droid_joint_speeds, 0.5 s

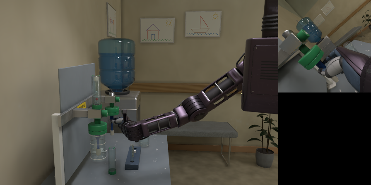R joints 47 -5 -59 42 130 81 9, 673 -71 207, 99 -8 -10, -8 -100 0, 6, tips 13 25 104, 13 51 105, 6 38 52, -8 36 47, -18 35 43. Torso joints 742. Base. Camera 101 848 519, 42 -89 -16, -90 -43 0

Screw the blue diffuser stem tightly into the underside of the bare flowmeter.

[-0.09, 0.00, 0.23, 0.15, -0.20, -0.03, -0.15, 1.00, 0.000, 0.000, 0.000, 0.000, 0.000, 0.000, 0.000, 0.000, 0.000, 0.000, 0.000, 0.000, 0.000, 0.000, 0.000, 0.000, 0.000, 0.000, 0.000]
